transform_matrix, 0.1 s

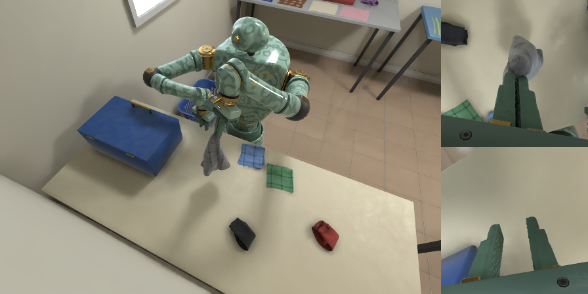R 389 -124 120, 1 0 -100, 26 97 0, 28. L 588 54 396, 32 -7 -94, -51 -85 -11, 2. Base. Camera 990 243 960, -51 -23 -83, -42 91 1
right matrix: -0.967 0.255 0.008 0.389 0.255 0.967 -0.004 -0.124 -0.009 -0.001 -1.000 0.120; gripper: 0.028
left matrix: 0.800 -0.507 0.322 0.588 -0.515 -0.855 -0.065 0.054 0.308 -0.114 -0.944 0.396; gripper: 0.002
base: 0.000 0.000 0.000

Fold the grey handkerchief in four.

right matrix: -0.967 0.255 0.008 0.389 0.255 0.967 -0.003 -0.124 -0.009 -0.001 -1.000 0.120
left gripper: 0.000
